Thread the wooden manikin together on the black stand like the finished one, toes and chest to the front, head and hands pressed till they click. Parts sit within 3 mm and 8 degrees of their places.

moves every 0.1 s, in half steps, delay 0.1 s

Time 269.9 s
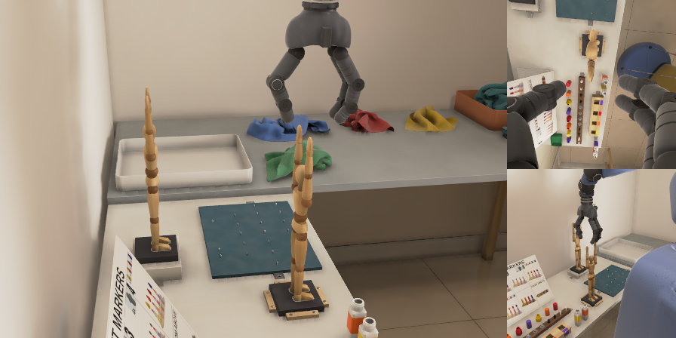C523 R529573490500600499598500519070t500453675i515545677m485546676e603466573

R492458534
R494460533
R495470528
R496482512
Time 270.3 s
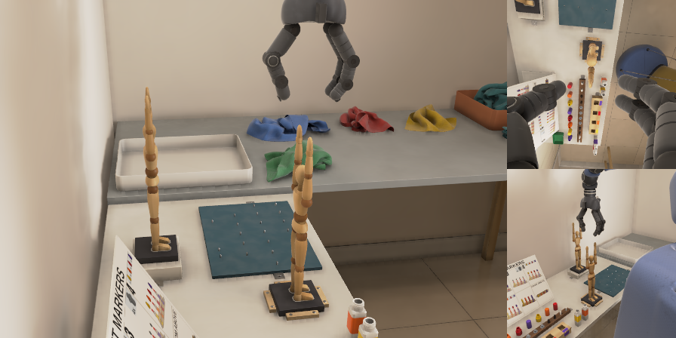C523 R527566498500600499598500519070t500453675i515545677m485546676e609463575

hold
hold
hold
hold
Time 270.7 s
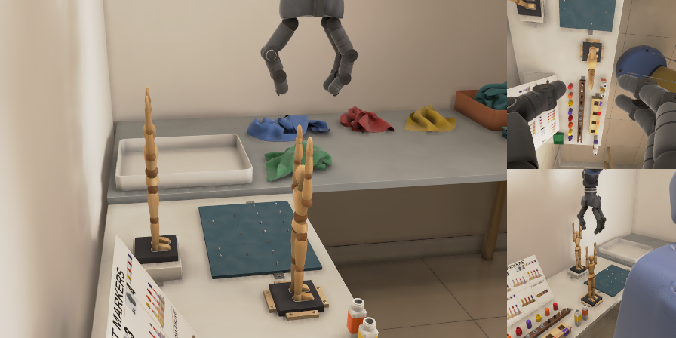C523 R526565498500600499598500519070t500453675i515545677m485546676e609462574

hold
hold
hold
hold
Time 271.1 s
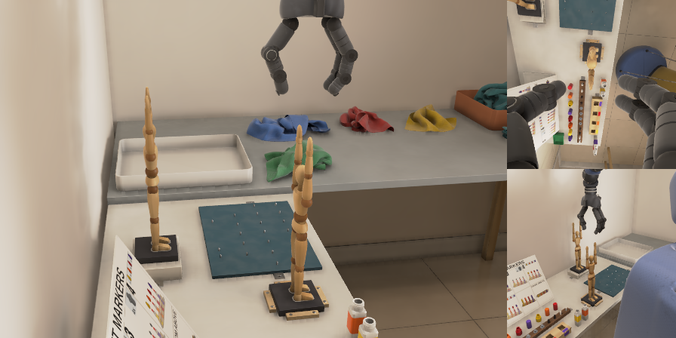C523 R527565498500600499598500519070t500453675i515545677m485546676e609462574

hold
hold
hold
hold
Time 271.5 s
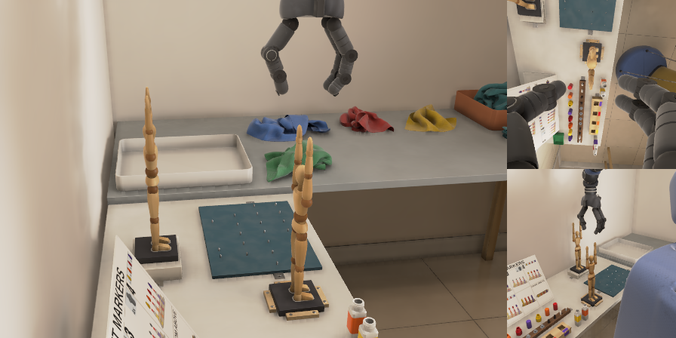C523 R526565498500600499598500519070t500453675i515545677m485546676e609462574

done
